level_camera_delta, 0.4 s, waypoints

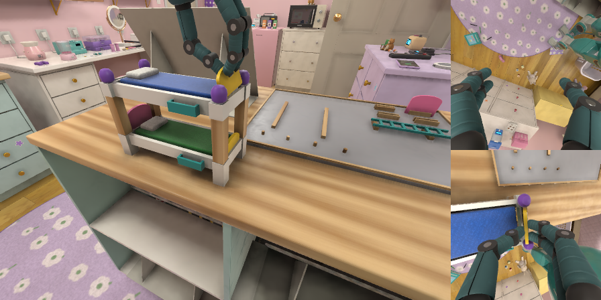R -1 63 307, 35 93 -9, 83 -35 -43, 1, tips 0 -9 145, 12 9 146, -12 9 146. L -409 -41 -232, 0 100 0, 100 0 -7, 112, tips 0 66 145, 12 -64 147, -12 -64 147. Base. Head -46 35. Camera 1056, 0 57 82, 100 0 0

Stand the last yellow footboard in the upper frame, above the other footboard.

R501501499505499511499t500511495i500491496m500490496 L500500500500500500501t500500500i500499500m500499500 B500500500
